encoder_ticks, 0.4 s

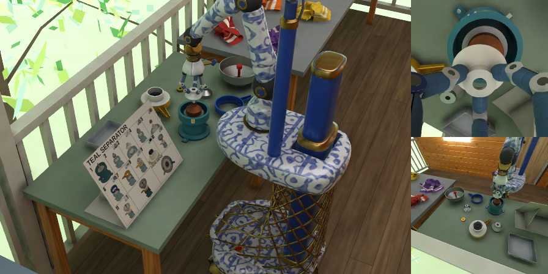R joints -2 10 -4 129 1 41 -114, 396 -12 956, 0 0 -100, -35 94 0, 29, tips 0 -22 146, 19 11 146, -20 12 146. Torso joints 543. Base. Camera -616 1555 2242, 40 -66 -64, -85 -52 1
2030,2167,2003,3512,2059,2515,754,29,0,-22,146,19,11,146,-20,12,146,543,0,0,2048

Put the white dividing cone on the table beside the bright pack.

2119,2286,1984,3392,2080,2518,634,14,0,-8,140,0,1,135,-1,1,136,543,0,0,2048
